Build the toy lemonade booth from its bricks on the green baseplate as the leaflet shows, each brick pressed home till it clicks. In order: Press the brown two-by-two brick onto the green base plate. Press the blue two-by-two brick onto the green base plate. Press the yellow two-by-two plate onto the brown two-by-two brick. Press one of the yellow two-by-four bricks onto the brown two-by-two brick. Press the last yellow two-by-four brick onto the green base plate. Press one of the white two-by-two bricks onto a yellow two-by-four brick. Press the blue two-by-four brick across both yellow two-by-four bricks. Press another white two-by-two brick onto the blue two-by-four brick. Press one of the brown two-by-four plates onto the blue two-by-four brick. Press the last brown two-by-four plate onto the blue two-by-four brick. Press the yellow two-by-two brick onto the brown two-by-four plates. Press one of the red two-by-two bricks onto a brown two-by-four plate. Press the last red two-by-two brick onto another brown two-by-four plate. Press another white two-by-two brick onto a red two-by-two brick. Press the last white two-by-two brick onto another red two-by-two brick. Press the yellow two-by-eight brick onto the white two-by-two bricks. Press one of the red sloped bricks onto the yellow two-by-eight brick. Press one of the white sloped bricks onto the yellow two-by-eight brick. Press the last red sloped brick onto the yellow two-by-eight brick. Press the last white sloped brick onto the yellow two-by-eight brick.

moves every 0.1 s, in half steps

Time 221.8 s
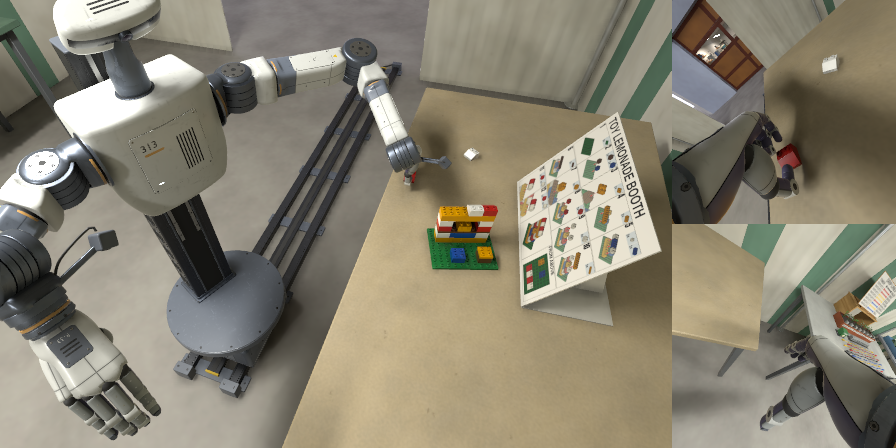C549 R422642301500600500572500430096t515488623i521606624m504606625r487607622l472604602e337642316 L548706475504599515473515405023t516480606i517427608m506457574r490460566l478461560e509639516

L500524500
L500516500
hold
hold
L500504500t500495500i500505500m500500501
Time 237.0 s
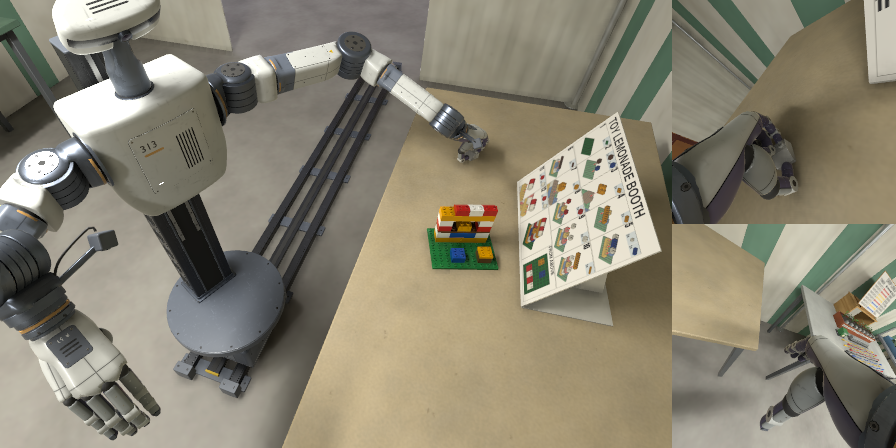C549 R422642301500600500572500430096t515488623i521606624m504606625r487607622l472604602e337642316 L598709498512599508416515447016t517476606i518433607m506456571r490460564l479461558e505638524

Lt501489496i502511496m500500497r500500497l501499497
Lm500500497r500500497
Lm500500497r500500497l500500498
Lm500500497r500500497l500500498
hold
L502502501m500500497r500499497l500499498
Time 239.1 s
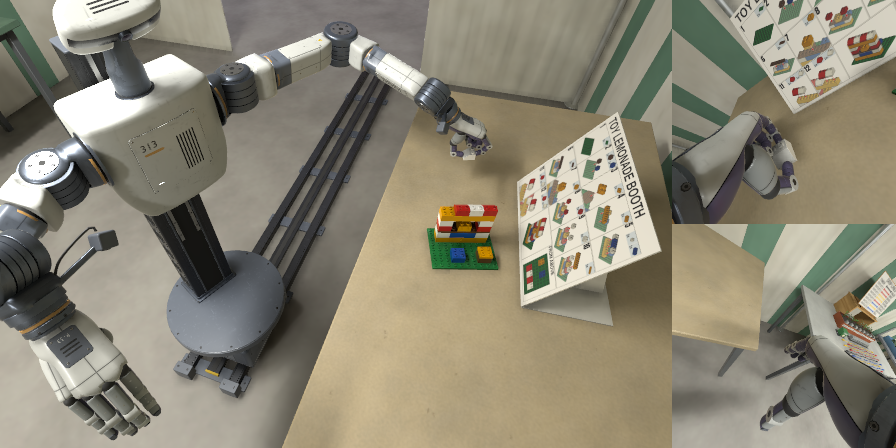C549 R422642301500600500572500430096t515488623i521606624m504606625r487607622l472604602e337642316 L587690474513599499402513512016t517476607i517433607m506455563r490457556l478458551e497635535

L475482445499540502500
L473484444499540502500
L473482444501542503500
L475482445501542503500
L475482445501542503500
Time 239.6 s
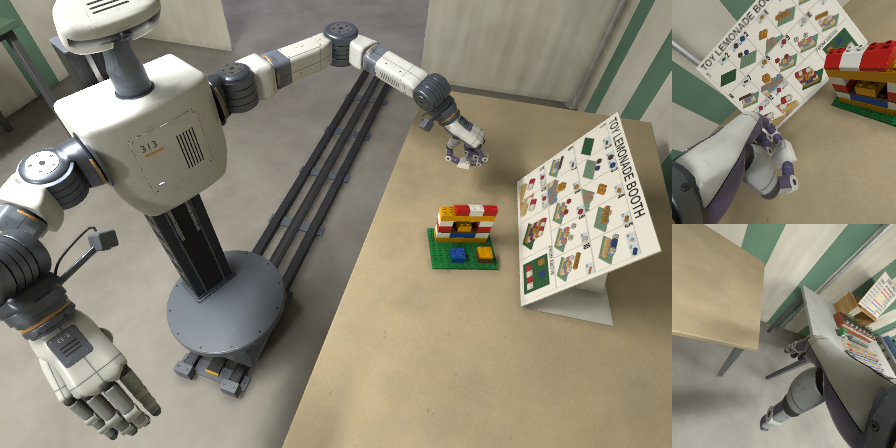C549 R422642301500600500572500430096t515488623i521606624m504606625r487607622l472604602e337642316 L580685460510599496412511546016t517476607i517433607m506455563r490457556l478458551e498635534

L474482447499540502500
L475482445499540502500
L474482447501540503500
Re498500499 L475482445502542501500e516490477
L473482444500542500500
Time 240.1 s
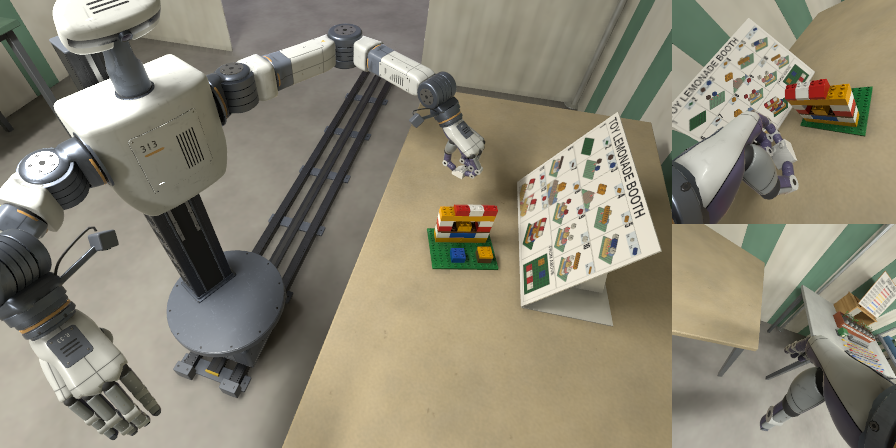C549 R422642301500600500572500430096t515488623i521606624m504606625r487607622l472604602e337642316 L573681446506600493433509574016t517476607i517433607m506455563r490457556l478458551e501634530

L475482445500540500500
L474484447501540503500t500489494i502510497l500500499
L475484445501542503500
L475482445502540501500
L473482444502540501500
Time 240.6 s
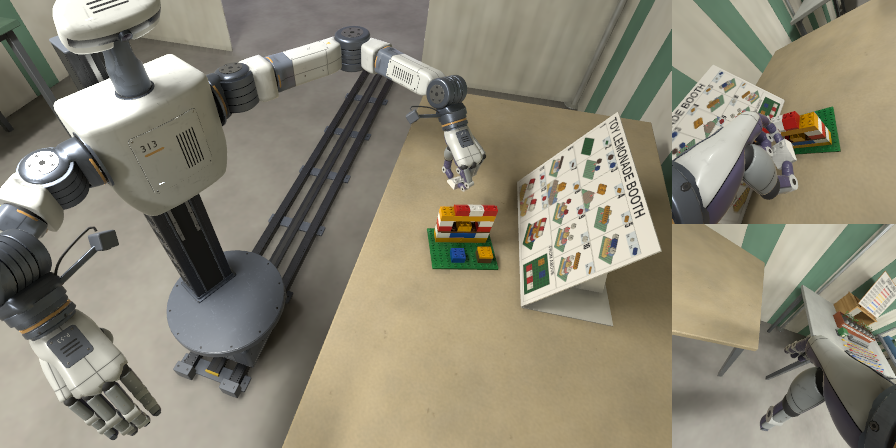C549 R422642301500600500572500430096t515488623i521606624m504606625r487607622l472604602e337642316 L567676432503600492463508593016t517475607i518433608m506455563r490457556l478458551e506633522

L473482444502542501500
L473486444502542501500
L473490444500540500500
L478502451500534500500e519498453
L484518465500524500500e511496467
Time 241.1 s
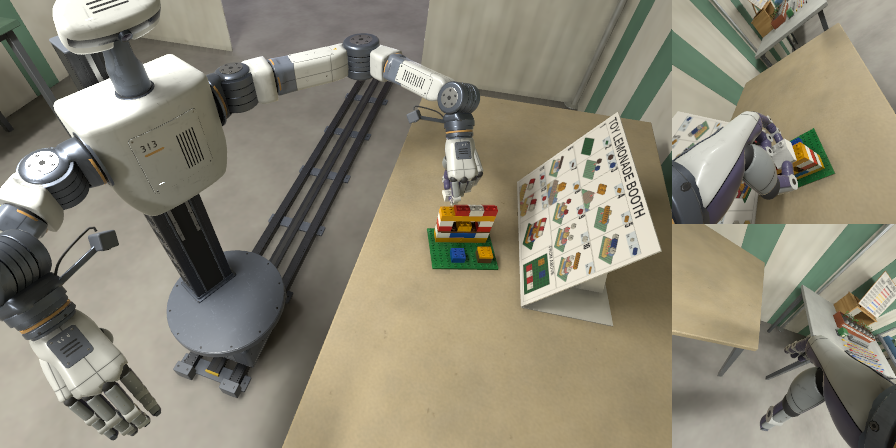C549 R422642301500600500572500430096t515488623i521606624m504606625r487607622l472604602e337642316 L560674418500600493497507600016t517475607i518433608m506455563r490457556l478458551e512632510

L491528480502514501500e508504479
L497528493e502510492
L499520497
L499512502
hold
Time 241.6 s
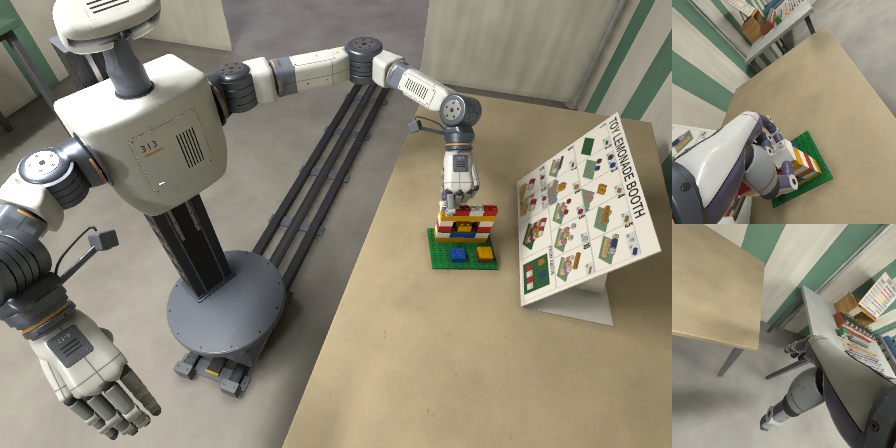C549 R422642301500600500572500430096t515488623i521606624m504606625r487607622l472604602e337642316 L559679416499600493503507600016t517475607i518433608m506455563r490457556l478458551e513633507

hold
hold
L504504500498496499500
L510506499497492498500
L507508500
L504506500
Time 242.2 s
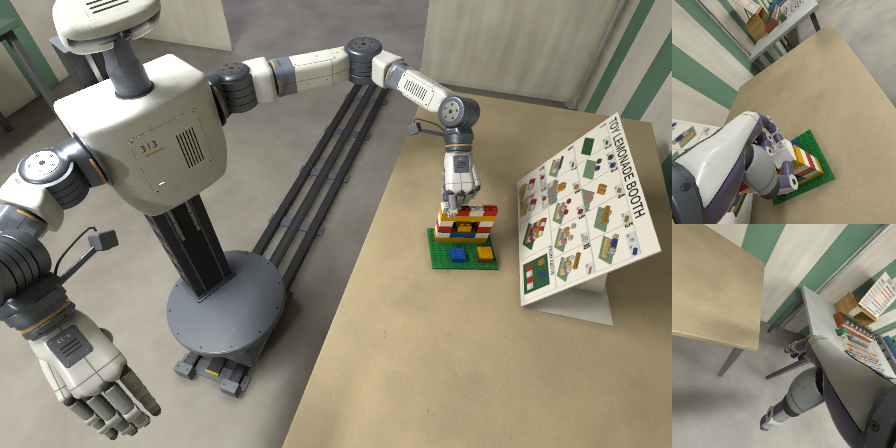C549 R422642301500600500572500430096t515488623i521606624m504606625r487607622l472604602e337642316 L560680416501600492499508600016t517475607i518433608m506455563r490457556l478458551e512634508

L503508499
L501508498
L500512500
L499516502
L499520502
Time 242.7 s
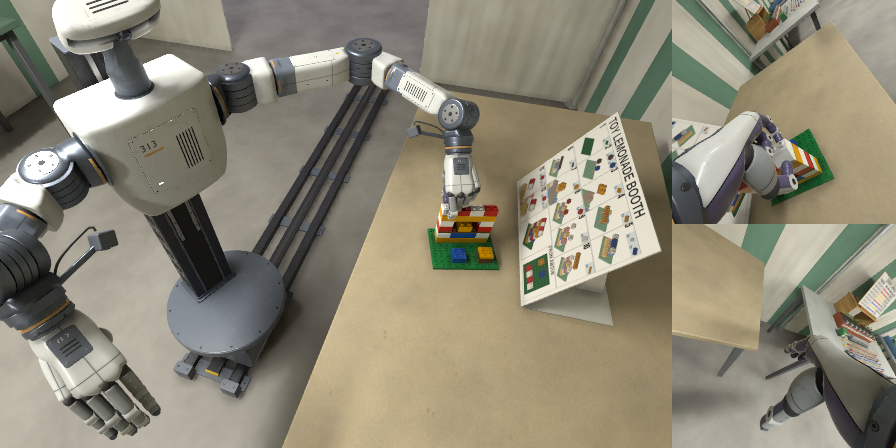C549 R422642301500600500572500430096t515488623i521606624m504606625r487607622l472604602e337642316 L560682416501600491499509600016t517475606i518432608m506455563r490457556l478458551e512634508

L500526500
hold
hold
L500518500
hold
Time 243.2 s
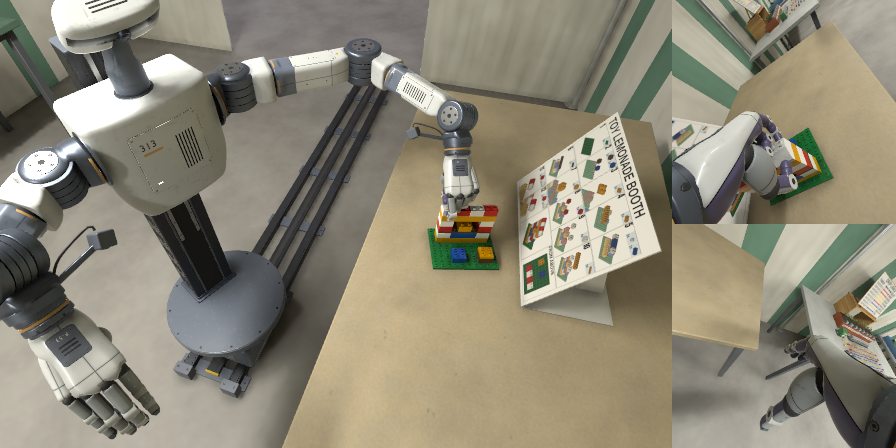C549 R421642302500600500572500430096t515488623i521606624m504606625r487607622l472604602e337642316 L560683416501600491499509600016t517474605i518431608m506455563r490457556l478458551e512635508

hold
L501510498t500495499i500506499
L501502498500500500500t500500501i500501500
L501498498t500502500i500498500
L500494500t500505500i500496500
L500484500t498511503i499489501m500501503r500501502l500501501
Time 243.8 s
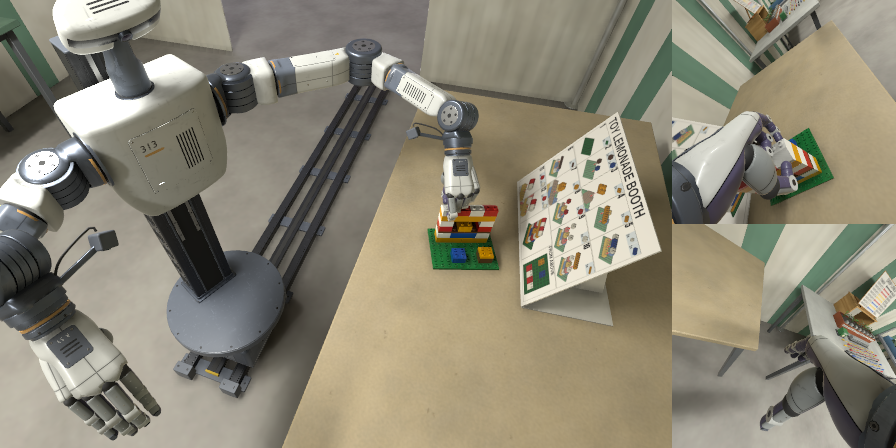C549 R422642301500600500572500430096t515488623i521606624m504606625r487607622l472604602e337642316 L560682416501600491499509600019t516476605i518429608m506455563r490457556l478458551e512635508

L500468500t498513512i498482514m500500506r500504504l501502505
L498446499t499517517i498479517m500500506r500501505l500501504
L493428500t500515514i499487511m500500506r500501503l500501503e499476502
L474414505t501510507m500501505r500499504l501501504e492470516
L449414511t501503501l501501504
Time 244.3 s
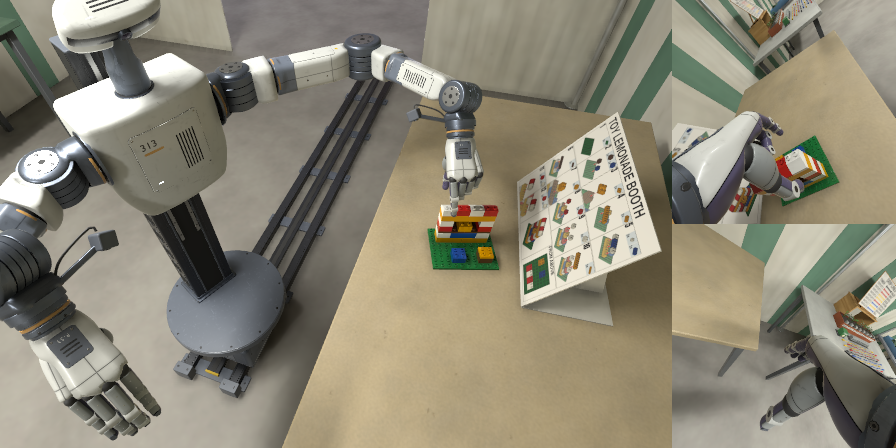C549 R422642301500600500572500430096t515488623i521606624m504606625r487607622l472604602e337642316 L559668416501600491499509600054t515499624i515405625m506456572r490459562l478461556e512630509

L427428516t500501500m500500502r500500503l501500503
L421444518r500500502
L433464513l500500501
L453476509r500501501
L474488505r500501501
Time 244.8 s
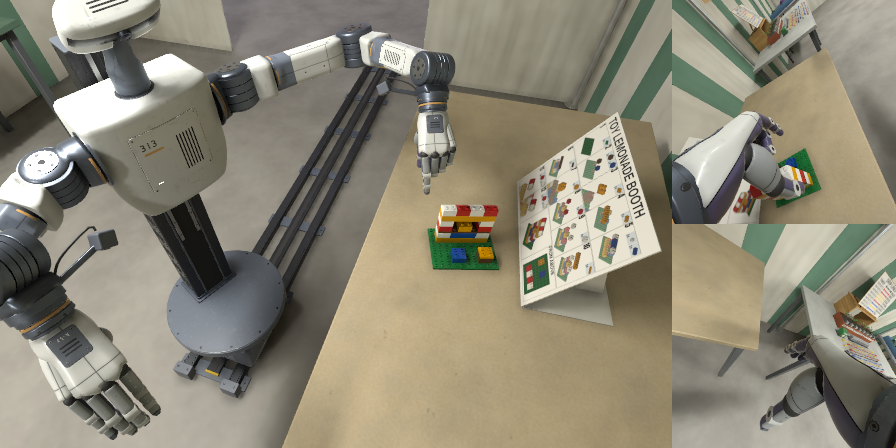C549 R422642301500600500572500430096t515488623i521606624m504606625r487607622l472604602e337642316 L542655420502600491499509600054t515500624i515405625m506456574r490459565l479461559e508628518

hold
hold
hold
hold
hold
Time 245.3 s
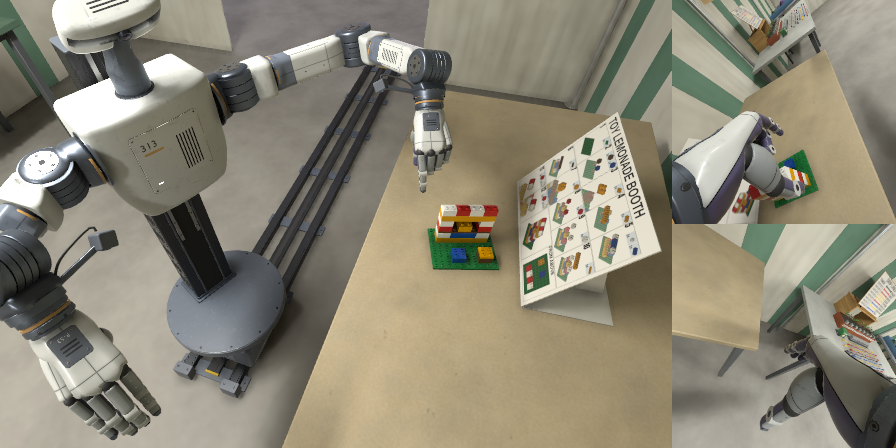C549 R422642301500600500572500430096t515488623i521606624m504606625r487607622l472604602e337642316 L541655420501600491499509600054t515500624i515405625m506456574r490460566l479461559e507628519

hold
hold
hold
hold
hold
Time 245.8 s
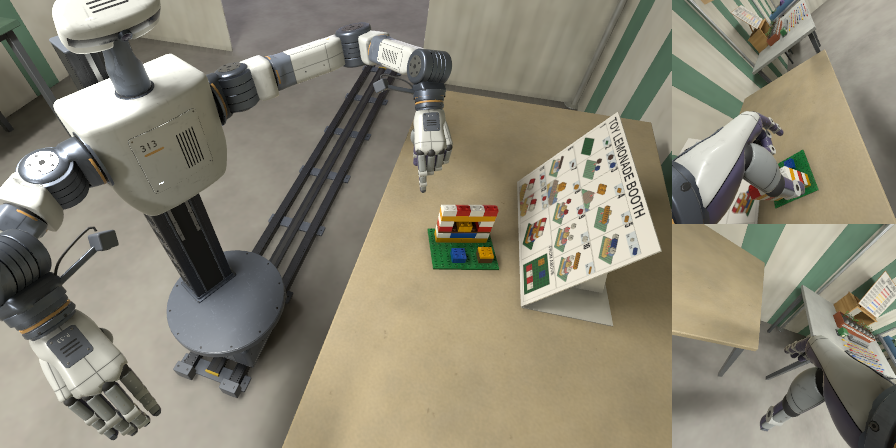C549 R422642301500600500572500430096t515488623i521606624m504606625r487607622l472604602e337642316 L541655420501600491499509600054t515500624i515405625m506456574r490460566l479461559e507628519

done
